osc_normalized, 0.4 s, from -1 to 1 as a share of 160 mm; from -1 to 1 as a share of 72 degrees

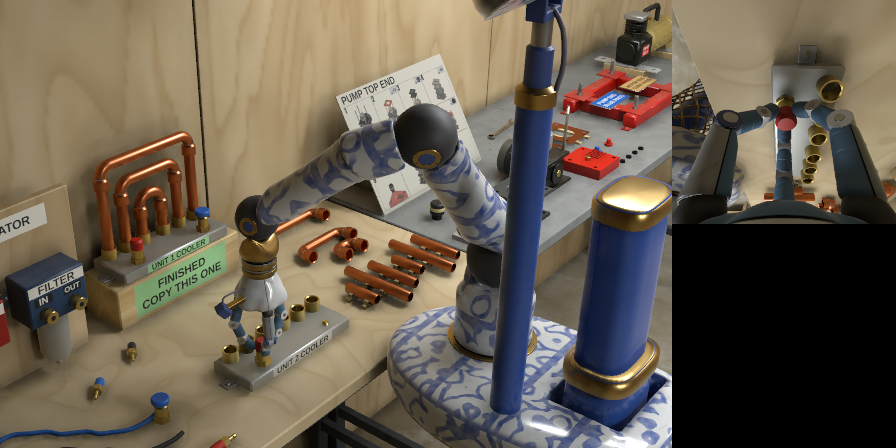R 345 300 71, 0 0 -100, 87 -49 0, 18, tips 0 -15 146, 16 9 146, -16 10 146. Base. Camera -668 1294 1053, 57 -67 -47, -76 -65 0

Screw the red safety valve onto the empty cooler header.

[0.012, 0.005, -0.001, 0.001, 0.000, -0.668, 0.95, 0.000, 0.000, 0.000, 0.000, 0.000, 0.000, 0.000, 0.000, 0.000, 0.000, 0.000, 0.000]
